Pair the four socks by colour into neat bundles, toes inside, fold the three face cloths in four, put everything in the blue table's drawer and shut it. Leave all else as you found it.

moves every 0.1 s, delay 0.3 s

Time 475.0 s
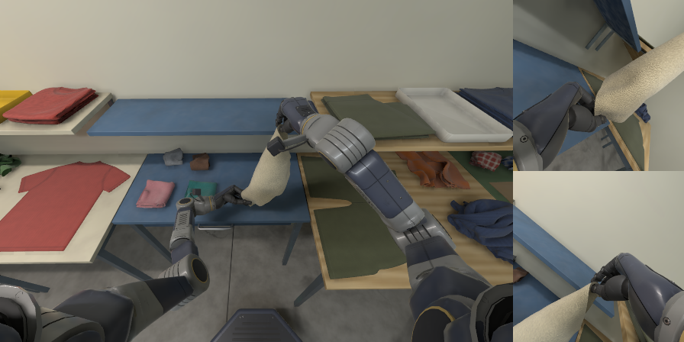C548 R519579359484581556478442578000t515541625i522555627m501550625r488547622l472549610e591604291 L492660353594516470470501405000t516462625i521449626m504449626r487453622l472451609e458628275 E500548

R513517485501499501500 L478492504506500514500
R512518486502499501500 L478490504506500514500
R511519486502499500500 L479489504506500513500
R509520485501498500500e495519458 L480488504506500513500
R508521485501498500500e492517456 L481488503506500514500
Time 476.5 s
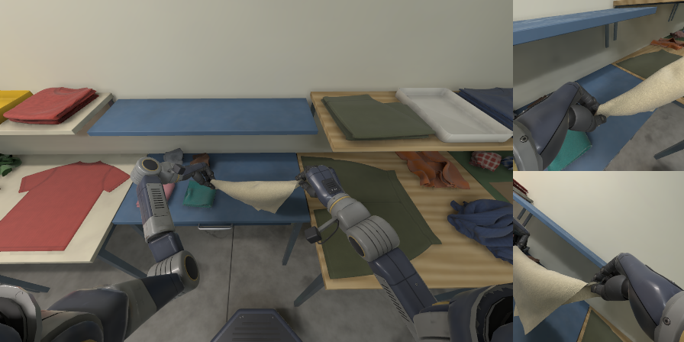C548 R534613338477574563475432569000t516542625i522556627m502550625r488547622l472549610e594623227 L459645362551585488465508407000t516461625i521449626m504449626r487453622l472451609e452628278 E500548

R497524490501498500500e515486500 L495484500505500512500
R497522492501499501500e510491501 L496485499504500510500
R497516494e506494502 L497489499503500508500
R498510495501499500500e504497502 L498493499502500505500
R499505497e503498502 L499496499
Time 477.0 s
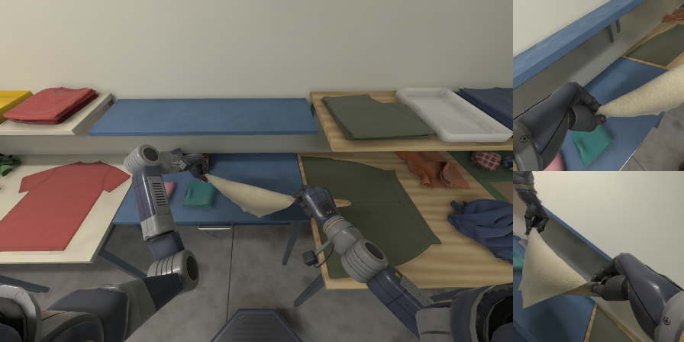C548 R534628332474572565473430567000t516542625i522556627m502550625r488547622l472549610e605613223 L454636363527596498463509407000t516461625i521449626m504449626r487453622l472451609e452627279 E500548

Re502499502 L499498499501500501500
hold
L500500499
hold
hold
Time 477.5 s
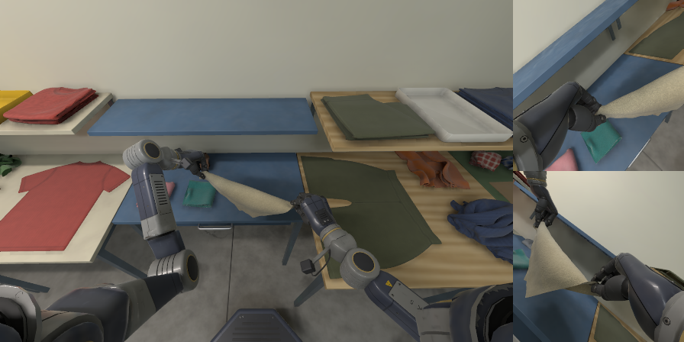C548 R533633331473571565473429566000t516542625i522556627m502550625r488547622l472549610e607611223 L453633363519598502463509408000t516460625i521449626m504449626r487453622l472451609e452627279 E500548

hold
hold
hold
hold
hold
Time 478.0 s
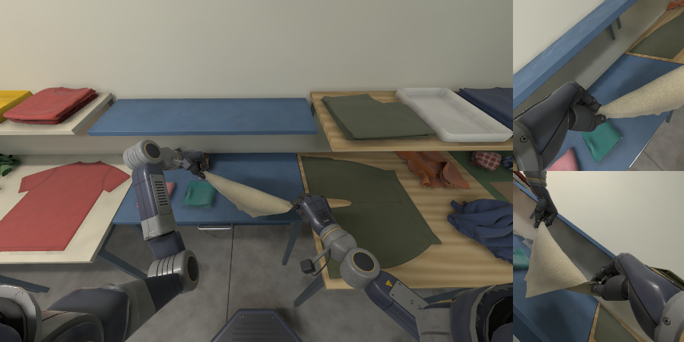C548 R533633331473571565473429566000t516542625i522556627m502550625r488547622l472549610e607611223 L453633363519598502463509408000t515461625i521449626m504449626r487453622l472451609e452627279 E500548

R500504499e500505501 L500504499e503504501
R500512499e500513501 L500513499e503512501
R500520499e499520500 L500520499e501519500
R500525499e497523498 L499524499e500521499
R499524498e498522499 L499524499e500521499
R499521498e500521500 L500521498e500520500
R500517498e501520501 L500517498e500519502
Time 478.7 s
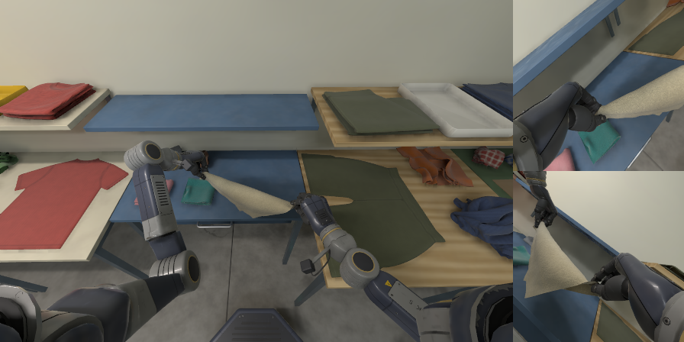C548 R533634331474571565473429566000t516542625i522556627m502550625r488547622l472549610e606610223 L453634363519598502463509408000t515461625i521449626m504449626r487453622l472451609e453626279 E500548

R500510499e505514505 L500510499e500515504
Re505505505
hold
hold
hold
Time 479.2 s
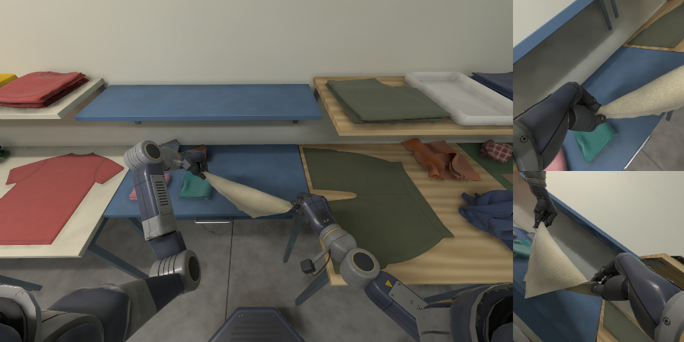C548 R533633331473571565473429566000t516542625i522556627m502550625r488547622l472549610e606611223 L453633363519598502462509408000t515461625i521449626m504449626r487453622l472451609e453627279 E500548

hold
hold
R499502499500501500500e500501503 L499501501500501499500
R497504499500502500500e500502504 L500503503
R496507499500504500500e497506504 L500506507501502498500
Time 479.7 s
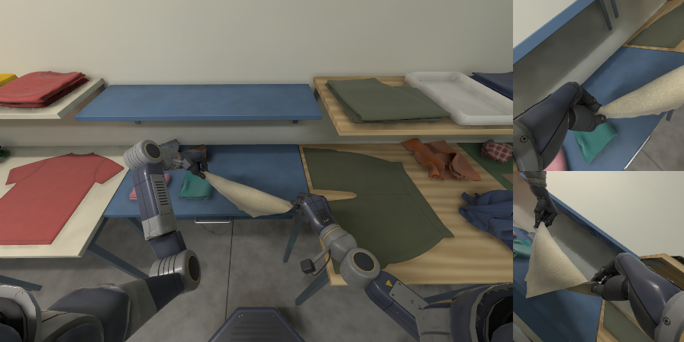C548 R533633331473571565473429566000t516542625i522556627m502550625r488547622l472549610e607611223 L453633363519598502463509408000t515461625i521449626m504449626r487453622l472451609e453627279 E500548

R495509499500506500500e494508504 L500510510501504497500
R495511499500506500500e495508507 L500512512502504497500
R495513500500505500500e498505511 L501513514502503497500
R497515502e501503514 L502514515502502498500
R499514504500501500500e504500515 L503513515503501499500
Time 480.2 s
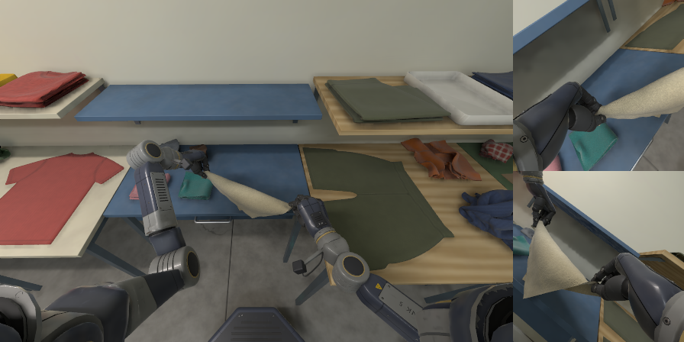C548 R531637331478571567478429567000t516542625i522556627m502550625r488547622l472549610e605613224 L454636367522597502459511410000t515461625i521449626m504449626r487453622l472451609e453626281 E500548

R502514509e504500518 L503514514503500499500
R504514514e504500521 L503514514504500498500
R505514517e504499523 L503514515504500498500
R505513518e502499522 L503513515503500499500
R504513517e498502516 L504512515503500499500
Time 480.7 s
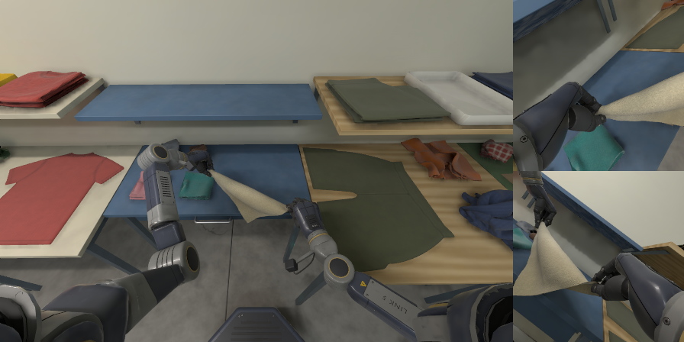C548 R531645335481571568481430568000t516542625i522556627m502550625r488547622l472549610e606614232 L455644376526596505457516411000t515460625i521449626m504449626r487453622l472451609e452624283 E500548

R504513516e495506511 L505513514504499498500
R505512515e494506509 L505512514504499498500
R506512515e494506507 L506512514503500499500
R507512515e491508504 L506512515503500499500
R507512515e492508505 L506512515503500499500
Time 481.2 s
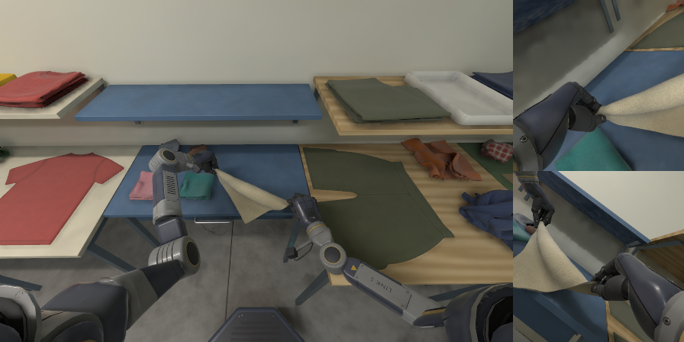C548 R534652345481571568480430568000t516542625i522556627m502550625r488547622l472549610e606615241 L458652385529595511458523412000t515461625i521449626m504449626r487453622l472451609e452623285 E500548

R507512515 L506511515503500499500
R508511515 L507511514503500499500
R508511515 L508511514
R508511514 L508511514502500499500
R508510513 L507510513
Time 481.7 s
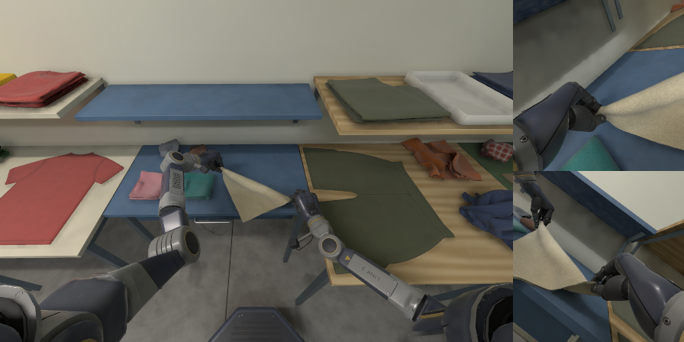C548 R538659354480571568481430568000t516542625i522556627m502550625r488547622l472549610e603618245 L462659394531594515458528414000t515460625i521449626m504449626r487453622l472451609e452619290 E500548

R507508511 L507508511
R505505507 L504505507501499500500
R503502504 L502502503
R501500501 L501500501
hold
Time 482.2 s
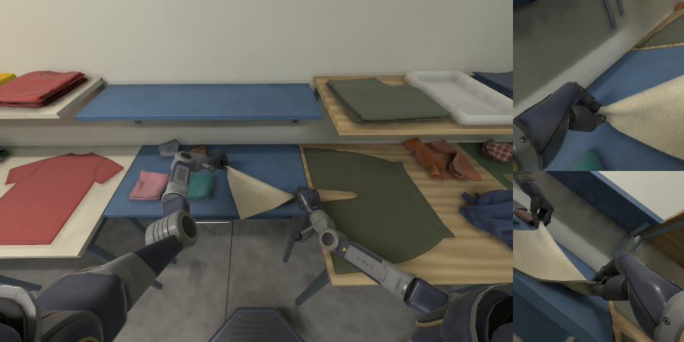C548 R542665361480571567480430568000t516542625i522556627m502550625r488547622l472549610e603617253 L466665402532593517458530414000t515461625i521449626m504449626r487453622l472451609e451612297 E500548

hold
hold
R500499499501500500500
hold
hold
R499500499
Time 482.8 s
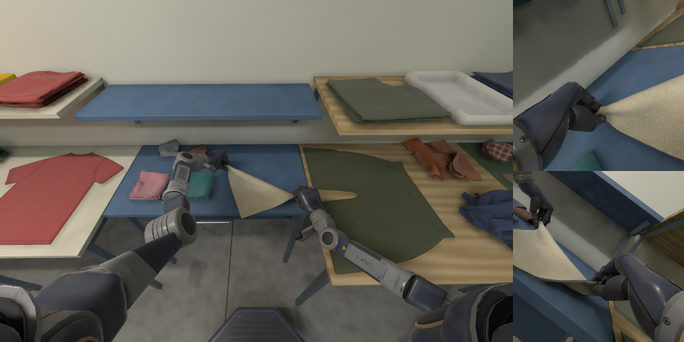C548 R542666362481571568481429568000t516542625i522556627m502550625r488547622l472549610e603617254 L466665403532593518458530414000t515460625i521449626m504449626r487453622l472451609e450611298 E500548

hold
Lt505461479i497523489m501511494l500499500
Lt502477489i499510495m500501497r499492501l498493501
Lt500503498i500490500m499485500r499479502l498482501
Lt499519500i499480500m499481499r500479500l500477500
Lt500522500i499481500m500484499l501483500
Li499484499m500489500r501492498l501491499
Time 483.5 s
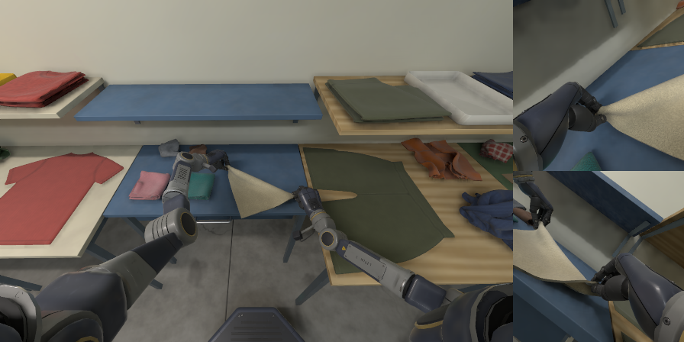C548 R542666362481570568481429568000t516542625i522556627m502550625r488547622l472549610e603617255 L466666403532593518458530414000t516460625i522448626m505448626r487451622l472450609e450611298 E500548

Lt500507500i500494499m500495500r501494499l501495499
R500499499 Lt500501500
Lt500499500
Li500501500
hold
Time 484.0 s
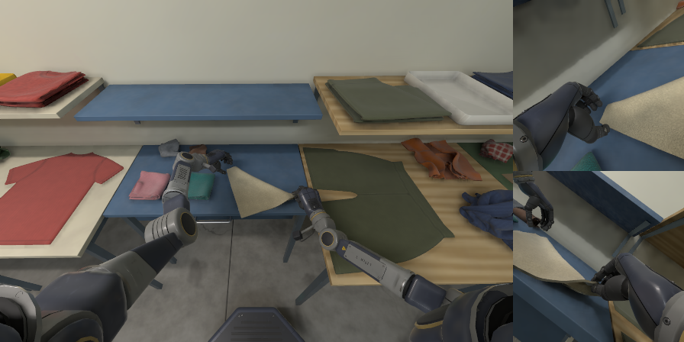C548 R542666362480571568481429568000t516542625i522556627m502550625r488547622l472549610e603617255 L466666403532593518458531414038t515480624i521427625m504428625r487429622l471427610e450611298 E500548

L499499499
hold
L498498499501500500500
hold
L499499498
L499499498
hold
L499499499
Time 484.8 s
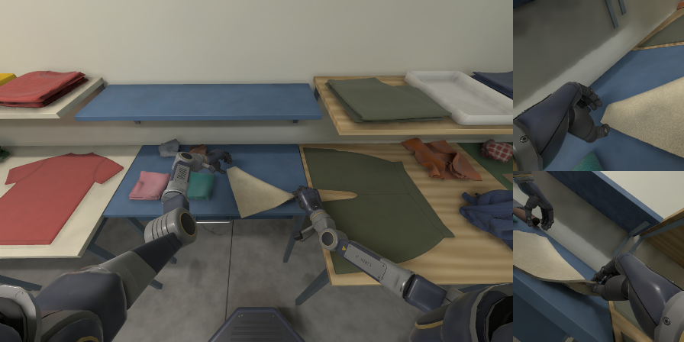C548 R542666362480571568481429568000t516542625i522556627m502550625r488547622l472549610e603617255 L466665403532593518458531415039t515480624i521427625m504426625r488426621l472424609e450611298 E500548

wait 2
L496498499
L492497499501500499500
L487496500
L482495500501500499500
L480492500502500499500
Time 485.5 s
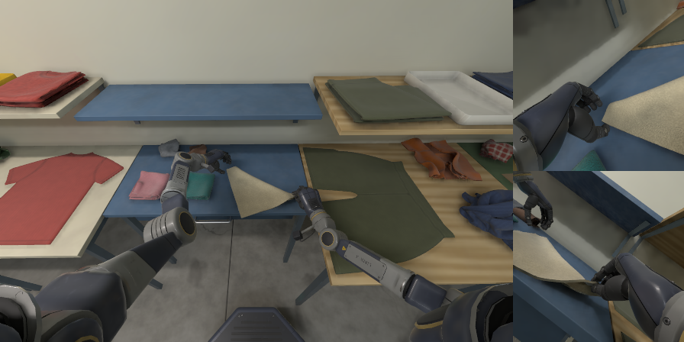C548 R542666362480571568481429568000t516542625i522556627m502550625r488547622l472549610e603617255 L464665403532593519458531415039t515480624i521427625m504426625r488426621l472424609e450611298 E500548

L482490498503500499500
L484487494504498499500
L486486489504497500500
L489485485503496500500
L492485484503495500500
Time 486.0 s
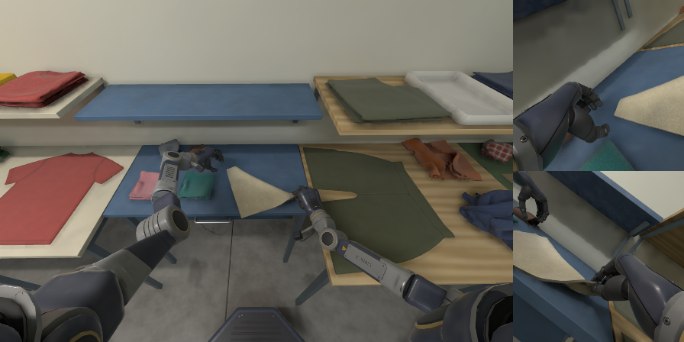C548 R542666362481571568481429568000t516542625i522556627m502550625r488547622l472549610e603617255 L455661403534591522459536416039t515480624i521427625m504426625r488426621l472424609e446610299 E500548

L495489487503496500500
L498493492502498500500
L499496496
hold
hold
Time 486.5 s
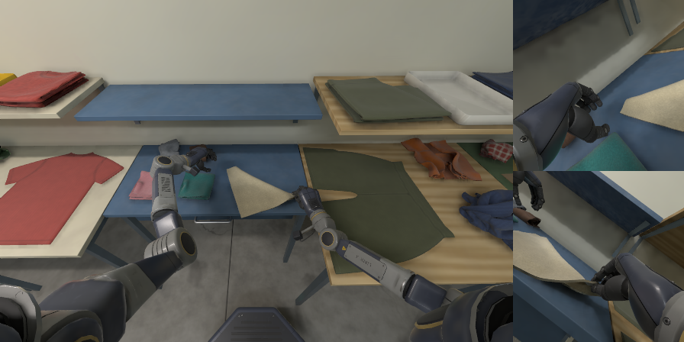C548 R542666362480570568481429568000t516542625i522556627m502550625r488547622l472549610e603617255 L450654397531590531466541415038t515480624i521427625m504426625r488426621l472424609e450620289 E500548

L501500495i500499500r500502500l500501500
L502499490501499500500t500494499i500502500m500501500
L505500483502497500500t500498500i500501500m500502500
L508500477503496500500t500492499i500503500
L511500472503496501500t500501500i500499500m500499500
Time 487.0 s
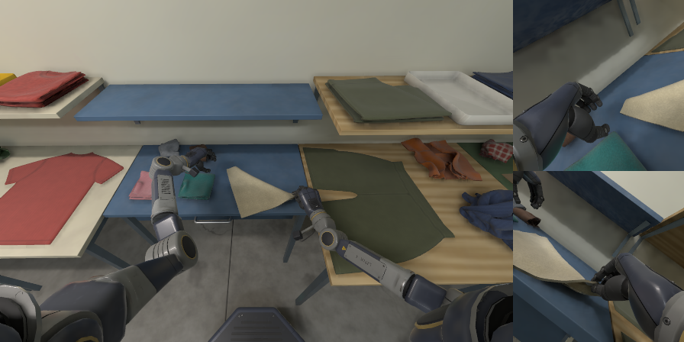C548 R542666362481571568481429568000t516542625i522556627m502550625r488547622l472549610e603617255 L450654395531590531466541415039t515480624i521427625m504426625r488427621l472425609e451621287 E500548

L512499469503495501500i500500501m500501500
L512500468503494501500t500504501i500499500m500501500
L513501469504494500500m500501500
L514500470504495500500
L514500470503495501500
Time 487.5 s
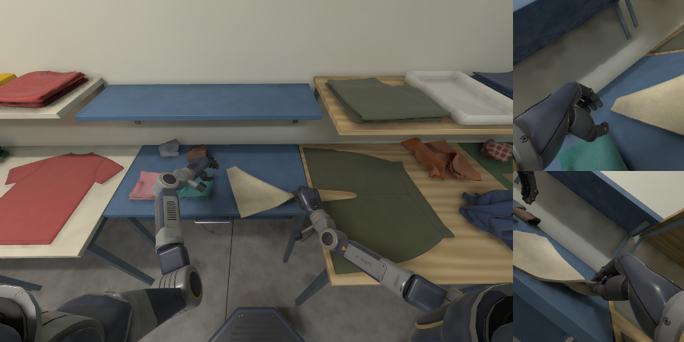C548 R542666362480570568481429568000t516542625i522556627m502550625r488547622l472549610e603617255 L456654382527588539473545415034t515477624i521428626m504428625r488428621l472425609e455631271 E500548

L515501471503494501500
L516501471503493501500
L516501472503493501500
L516501473504493501500
L516503475504493501500
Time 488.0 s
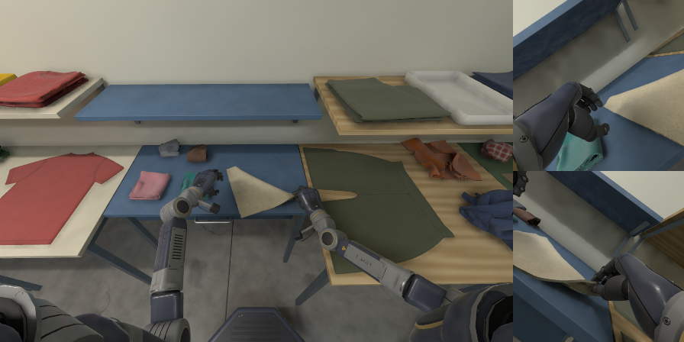C548 R542666362480571568481429568000t516542625i522556627m502550625r488547622l472549610e603617255 L463654366520586547482551416035t515478625i521428625m504428625r488428621l472425609e453637246 E500548

L516504477503494501500
L516504478502494501500
L515506479502494502500
L515507480503494502500
L516507481503494501500
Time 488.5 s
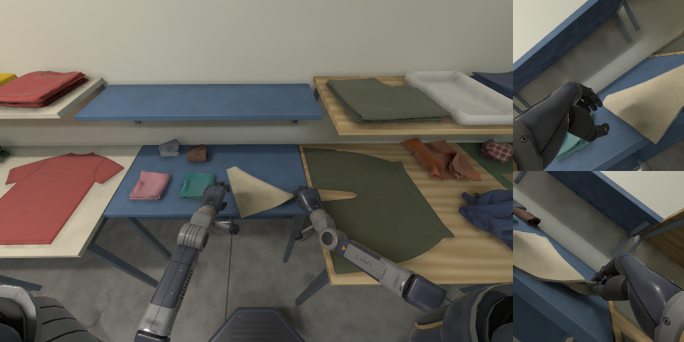C548 R542666363481571568481429568000t516542625i522556627m502550625r488547622l472549610e603617255 L472656352512583555491556417035t515478625i521428625m504428625r488428621l472425609e443636229 E500548

L517510479503493501500
L519513477503492502500
L518514481503492502500
L515514487503493501500
L511516495503495500500
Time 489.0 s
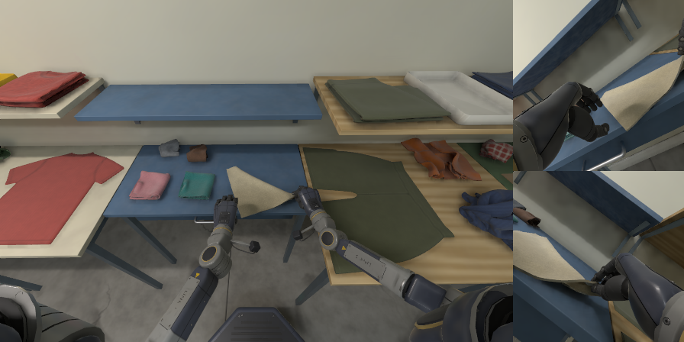C548 R542666363480571568481429568000t516542625i522556627m502550625r488547622l472549610e603617255 L481661341502580559500559420035t515478625i521428625m504428625r488428621l472425609e442634221 E500548

L507519504503496500500
L504521512
L503520516500498500500
L501516514
L500510509
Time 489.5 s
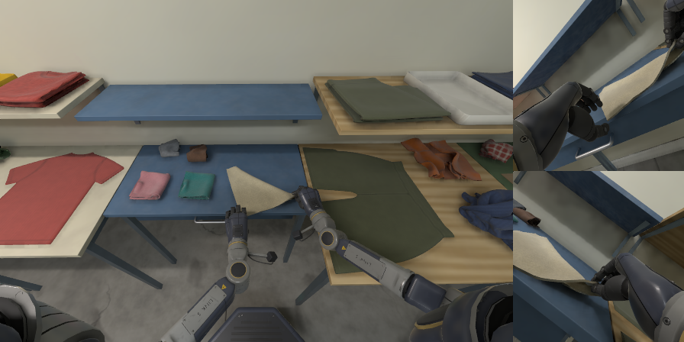C548 R542666363481571568481429568000t516542625i522556627m502550625r488547622l472549610e603617256 L487669338494577563507564423035t515478625i521428625m504428625r488428621l472425609e441635225 E500548

L499504504
L499501501501500500500
hold
L499499499500500500500
hold
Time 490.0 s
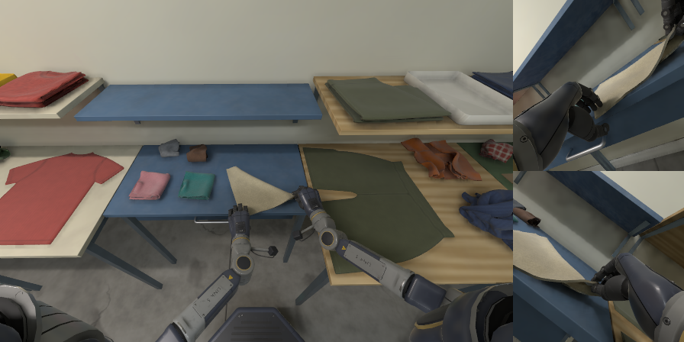C548 R542666363480571568481429568000t516542625i522556627m502550625r488547622l472549610e603617255 L488676344493577563508564423035t515478625i521428625m504428625r488428621l472425609e443636233 E500548

hold
L500499500t500497500i500502500m500502500r500502500l501503500
L500498501t500494500i500504500m500505500r500504500l501506500
L499497501r500504500
L499497501t500495500i500504500m500505500r500504500l500505500
L499497501t500495500i500504500m500505500r500504500l500504500
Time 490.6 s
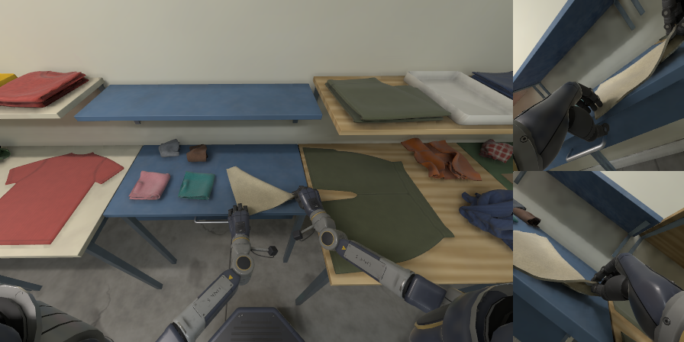C548 R542666363480570568481429568000t516542625i522556627m502550625r488547622l472549610e603617255 L488676345493577564508564424035t515478625i521428625m504429625r488428621l472426609e443636233 E500548

L499497501t500495500i500504500m500505500r500504500l500505500
L499497501t500495500i500504500m500505500r500504500l500504500
L500497501t500495500i500504500m500505500r500504500l500504500
L500497501t500495500i500504500m500505500r500504500l500504500
L499498501t499495500i500504500m500505500r500504500l500504500
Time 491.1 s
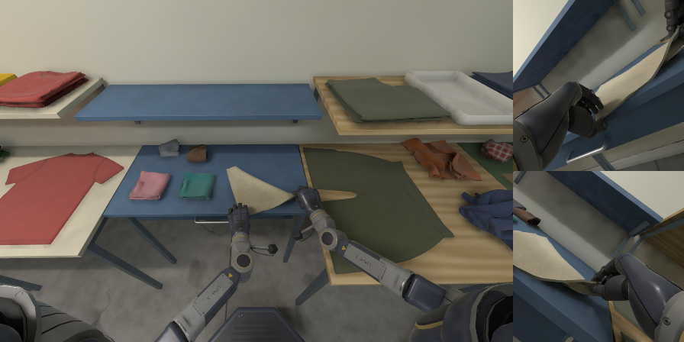C548 R542666363480570568481429568000t516542625i522556627m502550625r488547622l472549610e603617255 L488675346493577564508564424019t515470625i521435625m504437625r488435621l473434609e444636234 E500548

L499498501t499495500i500504500m500505500r500504500l500504500
L499497501t500495500i500504500m500505500r500504500l500504500
Lt500495500i500504500m500505500r500504500l500504500
Lt500493500i500505500m500505500r500504500l500505500
Li500505500m500506499r500505500l500505500
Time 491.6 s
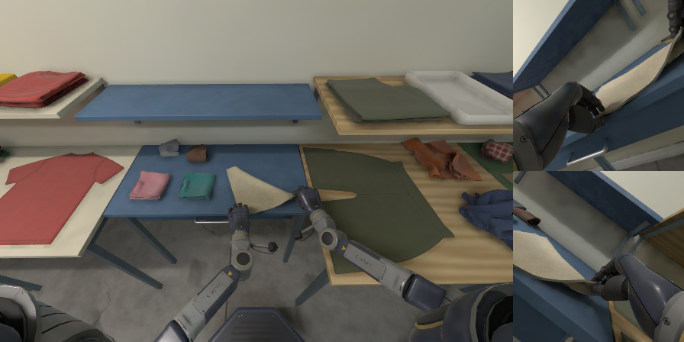C548 R542666363480570568481429568000t516542625i522556627m502550625r488547622l472549610e603617255 L488674347493577564508564424006t515463625i521440625m504443625r488440621l473440609e444636234 E500548

Lt500492499i500506500m500507499r500505500l500505500
Lt500497498i500507499r500505500l500505500
Li500508498m501503498r500505500
Lt501484496m501506497
Lt503468488i498514494m501509495
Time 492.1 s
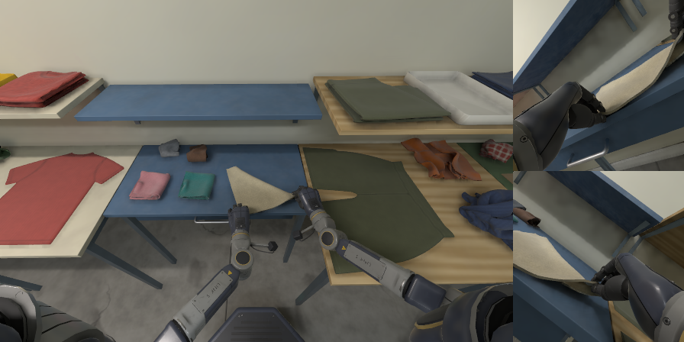C548 R542666363480570568481429568000t516542625i522556627m502550625r488547622l472549610e603617255 L488673347493577564508564424000t515460626i521445626m503448627r488448622l472448609e444636234 E500548

Lt505455479i497521490m501513493r500501500
R499497499499501500500 L498496500t506453475i497524488m502515492
R499494498 L497492502
R498488497498501499500 L495484503499501499500
R497483496497502499500 L494475505498502498500
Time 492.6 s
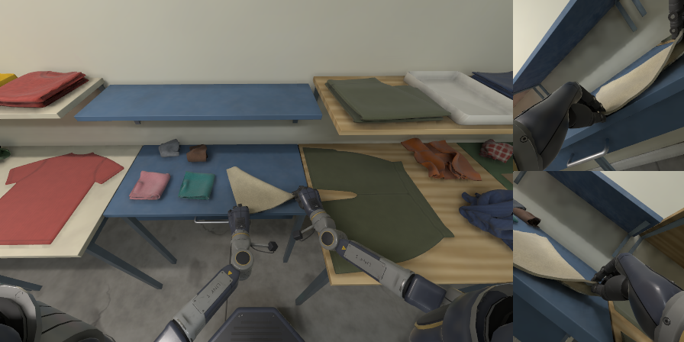C548 R542666363480570568481429568000t516542625i522556627m502550625r488547622l472549610e603617255 L488673347493577564508564424000t515459626i521446626m504449627r488453622l472451609e444636234 E500548

R496477496497503499500 L492468506498502498500
R496473496497503499500 L491465507497502498500
R495472497496503499500 L490465508496503498500
R494472498495503499500 L490465509497503499500
R493471498494504499500 L489465509497502499500
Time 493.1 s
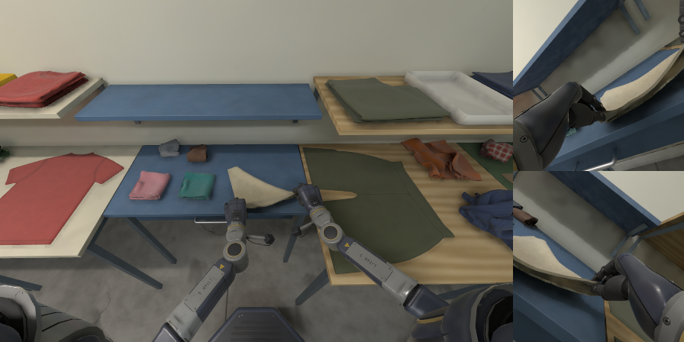C548 R542660361483573566482432571000t516542625i522556627m502550625r488547622l472549610e601620249 L486665349496578562508562422000t515457625i522446627m502451626r488453622l472451609e444636232 E500548

R493469497494504500500 L489465508496502499500
R492467497494504500500 L489464507495503499500
R492466498494504500500e507474530 L489464507495503499500
R492466499494503500500e505473530 L490465506496503498500
R493466499494503501500e503474527 L490465505495502499500
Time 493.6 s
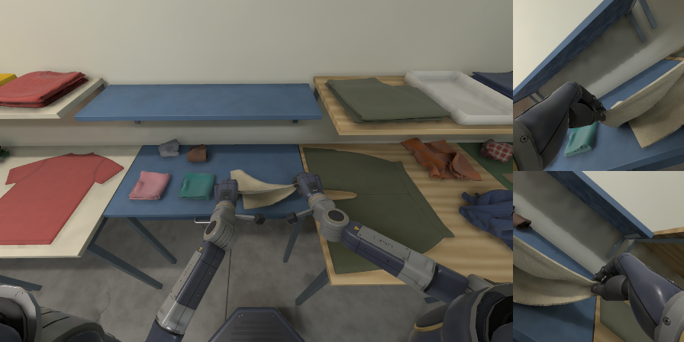C548 R538643360488580559487440579000t516542625i522555627m502550625r488547622l472549610e610608261 L480644354501583556506556417000t515457625i522446627m502451626r488453622l472451609e446637236 E500548

R494465499493504501500 L492464504495502499500
R494464499493504501500 L492463504495502499500
R494464499493503501500 L491463503495502499500
R494464499493503501500e497472523 L492464502495502499500
R495466499494503501500e495473521 L493467502495501500500
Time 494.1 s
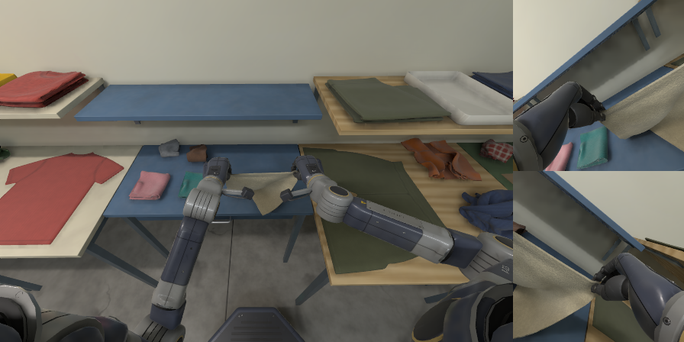C548 R535624359491587549493450586000t516542625i522555627m502550625r488547622l472549610e612593276 L476624357506588548503548412000t515457625i522446627m502451626r488453622l472451609e448637250 E500548

R495470499495502501500e496478516 L493472502495501500500
R497479499496502501500e497484511 L495480500496501500500
R499487499 L497487499
hold
R500498499500500500500 L499498499
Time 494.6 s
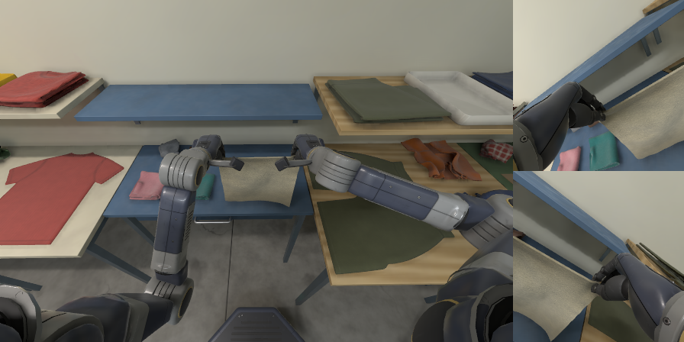C548 R532608359492591540498460592000t515542625i522555627m502550625r488547622l472549610e611580287 L472608359508591540501540408000t515457625i522446627m502451626r488453622l472451609e450631270 E500548

hold
hold
hold
hold
hold
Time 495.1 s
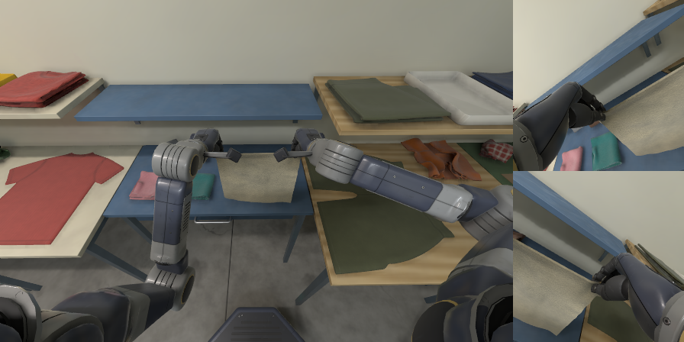C548 R532603359492592537500463593000t515542625i523555627m502550625r488547622l472549610e610577289 L472603359508592538500538407000t515457625i522446627m502451626r488453622l472451609e450630274 E500548

hold
hold
hold
hold
hold
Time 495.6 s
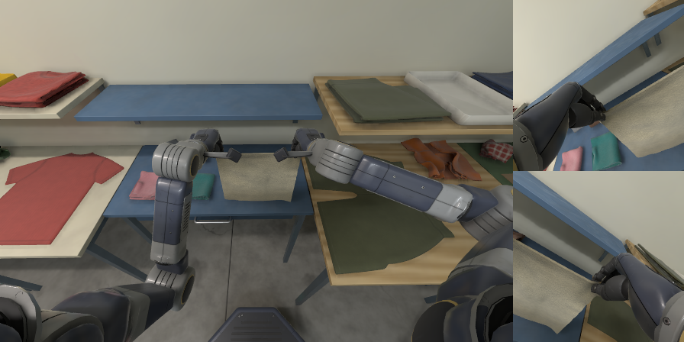C548 R532603359492592537500463593000t515542625i523555627m502550625r488547622l472549610e610577289 L472603359508592538500538407000t515457625i522446627m502451626r488453622l472451609e450630274 E500548

hold
hold
hold
hold
hold
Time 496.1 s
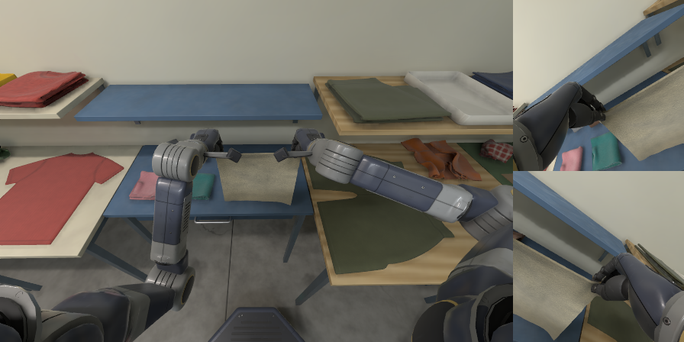C548 R532603359492592537500463593000t515542625i523555627m502550625r488547622l472549610e610577289 L472603359508592538500538407000t515457625i522446627m502451626r488453622l472451609e450630274 E500548

hold
hold
hold
hold
hold
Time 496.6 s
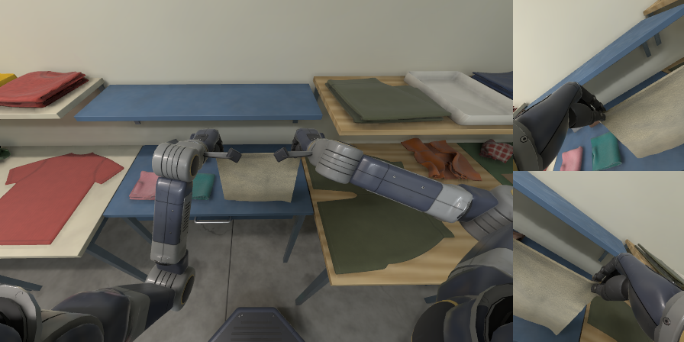C548 R532603359492592537500463593000t515542625i523555627m502550625r488547622l472549610e610577289 L472603359508592538500538407000t515457625i522446627m502451626r488453622l472451609e450630274 E500548

hold
hold
hold
hold
hold
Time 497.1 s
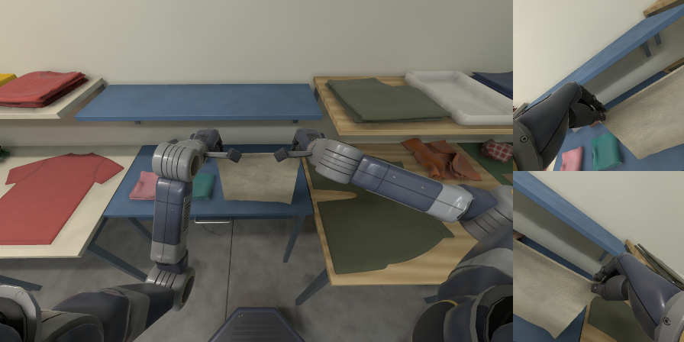C548 R532603359492592537500463593000t515542625i523555627m502550625r488547622l472549610e610577289 L472603359508592538500538407000t515457625i522446627m502451626r488453622l472451609e450630274 E500548

hold
hold
hold
hold
hold
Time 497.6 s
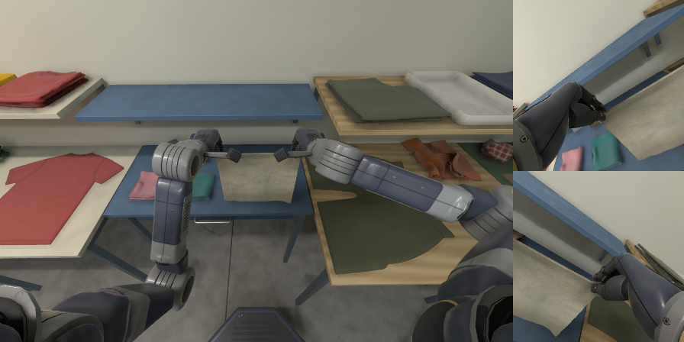C548 R532603359492592537500463593000t515542625i523555627m502550625r488547622l472549610e610577289 L472603359508592538500538407000t515457625i522446627m502451626r488453622l472451609e450630274 E500548

hold
hold
hold
hold
hold
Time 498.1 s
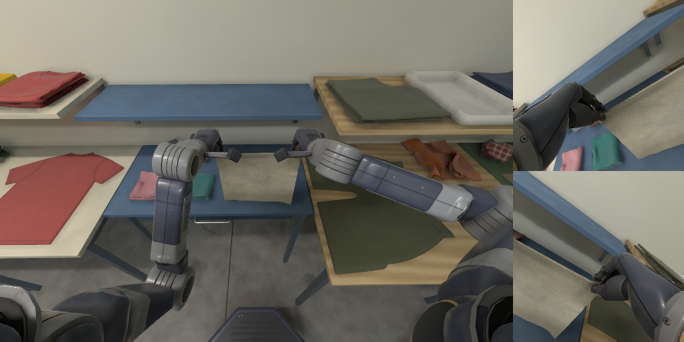C548 R532603359492592537500463593000t515542625i523555627m502550625r488547622l472549610e610577289 L472603359508592538500538407000t515457625i522446627m502451626r488453622l472451609e450630274 E500548

hold
hold
hold
hold
hold
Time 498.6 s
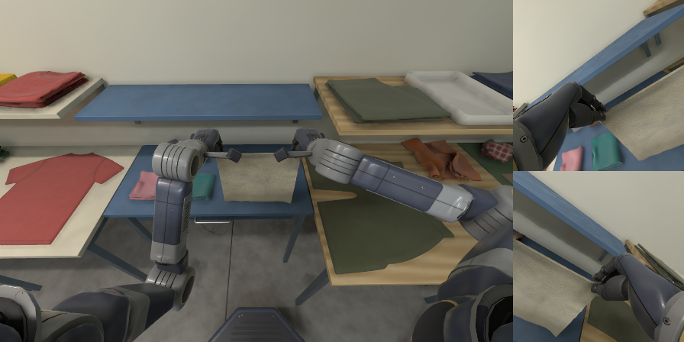C548 R532603359492592537500463593000t515542625i523555627m502550625r488547622l472549610e610577289 L472603359508592538500538407000t515457625i522446627m502451626r488453622l472451609e450630274 E500548

hold
hold
hold
hold
hold
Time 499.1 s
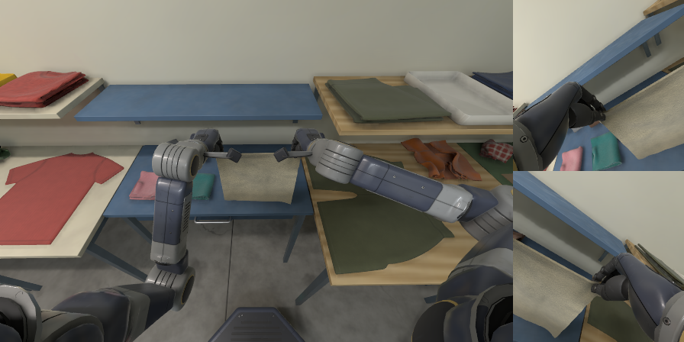C548 R532603359492592537500463593000t515542625i523555627m502550625r488547622l472549610e610577289 L472603359508592538500538407000t515457625i522446627m502451626r488453622l472451609e450630274 E500548

R500502501499500500500 L499502500499500500500
R500505503 L499505503
R500510508499500501500 L499510508499500500500
R500515513499500501500 L499514513498500499500
R500518518498500500500 L498517517
